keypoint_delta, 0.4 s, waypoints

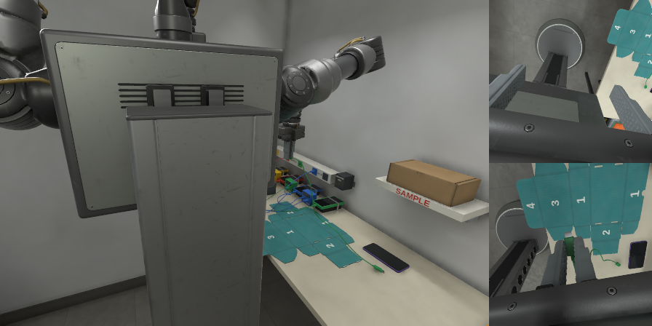R 184 288 949, 1 100 0, 85 0 52, 11. L -161 14 709, 0 100 0, 91 0 41, 110. Base. Camera 653, 1 32 95, 100 -3 0

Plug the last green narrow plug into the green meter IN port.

R498495502509500507490500496 L502500500 B500500500
